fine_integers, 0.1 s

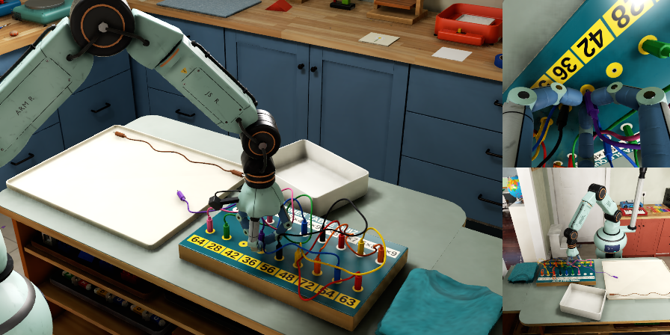R 374 -350 859, 1 1 -100, 95 31 1, 12, tips 0 -14 133, 13 7 133, -12 7 132. Base. Camera -552 -984 1669, 71 50 -49, 57 -82 -2
37379,-34958,85917,18398,25436,160,1250,0,-1382,13254,1274,733,13265,-1248,683,13245,0,0,0

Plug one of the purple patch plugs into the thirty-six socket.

37273,-34972,85620,18397,25445,157,0,0,-1390,13258,689,748,13051,-618,665,12986,-6,-14,1
